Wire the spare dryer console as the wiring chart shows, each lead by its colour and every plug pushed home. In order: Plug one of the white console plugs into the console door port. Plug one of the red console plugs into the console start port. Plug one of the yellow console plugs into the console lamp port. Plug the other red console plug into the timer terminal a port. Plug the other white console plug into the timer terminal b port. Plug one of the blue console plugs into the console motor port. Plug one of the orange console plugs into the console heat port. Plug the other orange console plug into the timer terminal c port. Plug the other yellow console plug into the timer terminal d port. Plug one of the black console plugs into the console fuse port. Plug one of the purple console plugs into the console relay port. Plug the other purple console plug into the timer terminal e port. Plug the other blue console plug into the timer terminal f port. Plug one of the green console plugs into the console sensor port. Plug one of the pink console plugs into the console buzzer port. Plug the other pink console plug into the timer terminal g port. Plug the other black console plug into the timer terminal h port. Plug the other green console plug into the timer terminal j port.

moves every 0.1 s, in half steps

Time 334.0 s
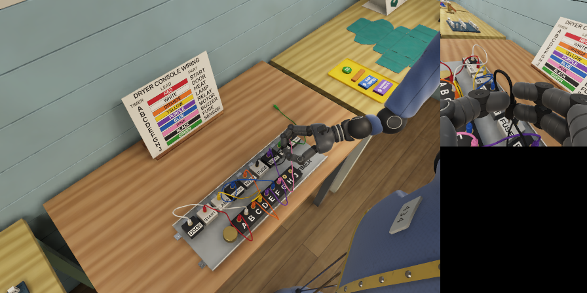C554 R553712401405529493489487599003t500484659i515508659m485511661e678594447

R540582467486504540500
R524588477496500531500
R511594485
R504584491
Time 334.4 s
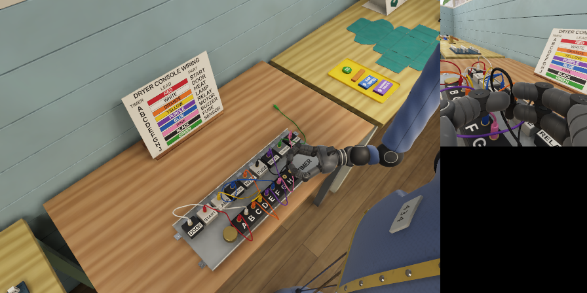C554 R559729397401508493492493599003t500484659i515508659m485511661e676625443

R501564496
R502538498
hold
hold
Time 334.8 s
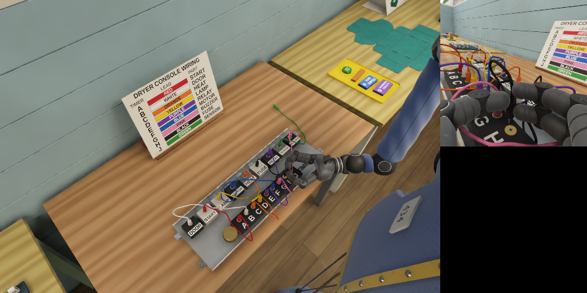C554 R559739397401508493492493599003t500484659i515507659m485511660e675633440

hold
R500498498
R504500501
R509500502
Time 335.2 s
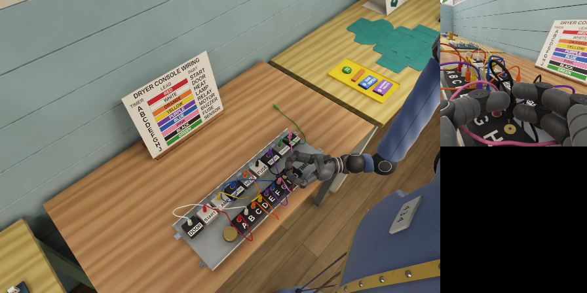C554 R559739397401508493493493599003t500484659i515507659m485511660e675633440

R509500504
hold
R502500500
R502502498
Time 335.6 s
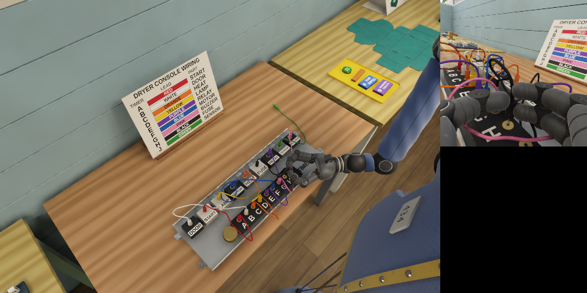C554 R560740398401508493493492599003t500484659i515507659m485511660e675633440

R501504496
R497504496
R495504497
R498504498
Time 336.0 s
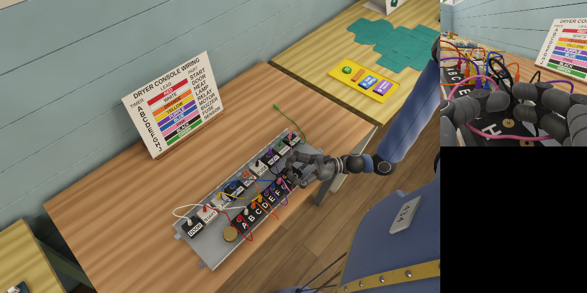C554 R560741398401508493493492599002t500484659i515507659m485511660e675634440

R500504498
R502506498
R502506498
hold
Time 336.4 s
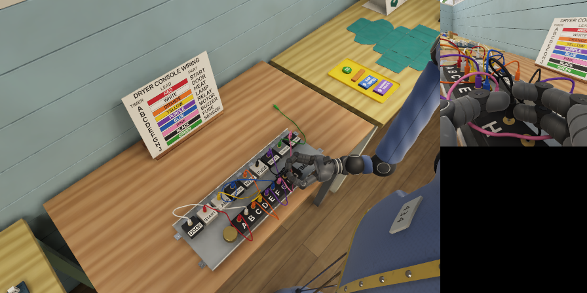C554 R560742398401508493493492599002t500484659i515507659m485511660e675636439

R502502498
hold
hold
R502504498
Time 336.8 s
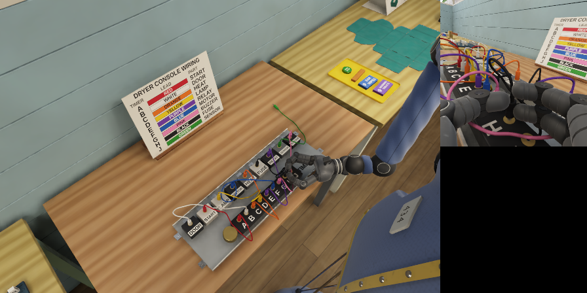C554 R560743398401508493493492599002t500484659i515507659m485511660e675636439

R502508498t500510495i500495498m500491496
R502510498t500514492i500492496m500488494
R502510498i500491495m500487493
R502512498t500514491
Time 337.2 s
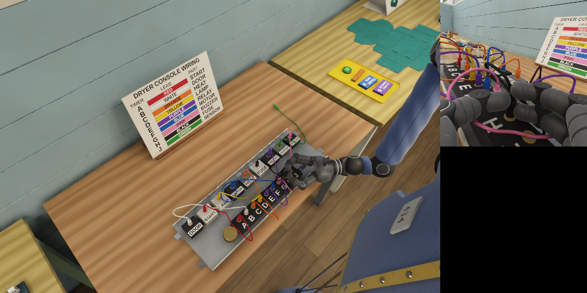C554 R560744398401508493493492599001t500485659i515505658m485511661e675637439

R502514498i500492496m500486493
R502514498
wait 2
R504508499
hold
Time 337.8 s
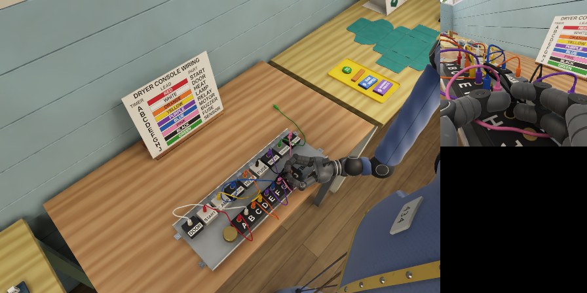C554 R560745398401508493493493599001t500485659i515506659m485511661e675638439

R504510497
hold
hold
R504506499
R504504499t500507495i500499497m500494495
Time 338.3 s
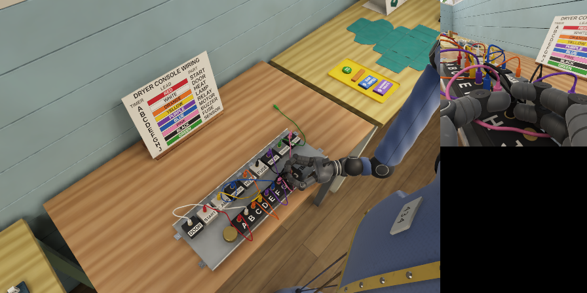C554 R560745398401508493493493599001t500485659i515506659m485511661e675638439

R504500499t500495499i500514500m500508498
R504498497t500485500i500520500m500518499
R502496498t500482502i500518501m500517500
Rt500488502i500514501m500513500
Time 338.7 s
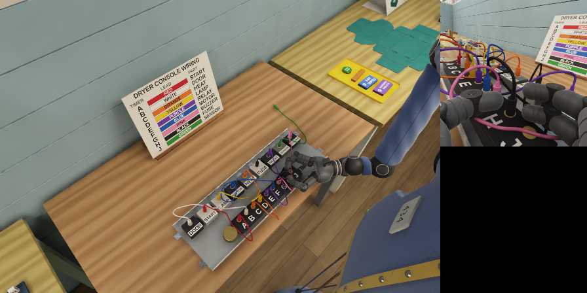C554 R560745398401508493493493599029t500472659i515523659m485525660e675638439

Rm500506500
Rt500494502i500499500m500499500
R504498497t500497501i500495499m500495499
R523494501t500502499i500492498m500493498
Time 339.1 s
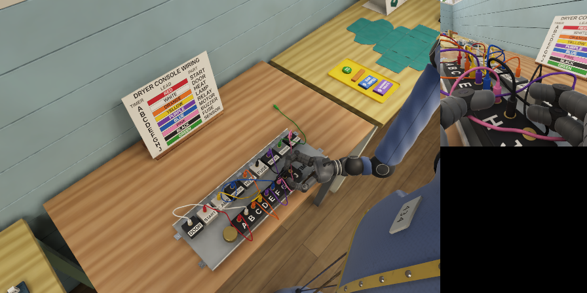C554 R560745398401508493493492599040t500464661i515527660m485527660e675638439

R544486503t500507498i500493498m500493498
R562464506504500499500t500505497m500496499
R564438505509500496500t500500499i500508502m500508502
R547408501516498491500t500498499i500510502m500509502
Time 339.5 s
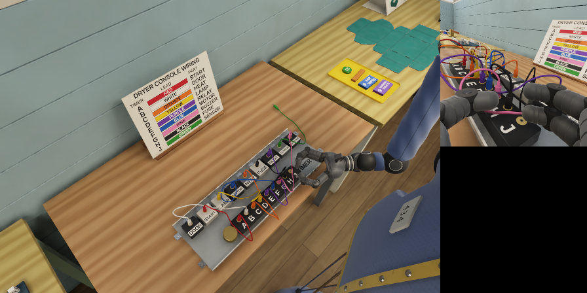C554 R572738399401510494492490599030t500470659i515522659m485523659e678627441

R522384498524496487500
R507376494529496484500
R499378494531494481500
R496386501531492481500
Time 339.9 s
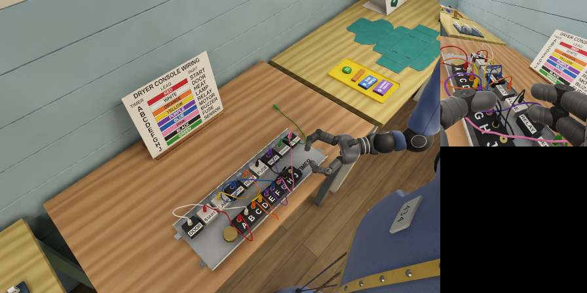C554 R574714399403524495488471595040t500468658i515530660m485530660e679594446

R495394507531490481500e493334497
R494410530532488479500e489334486
R489430564536486478500
R486454591540482476500
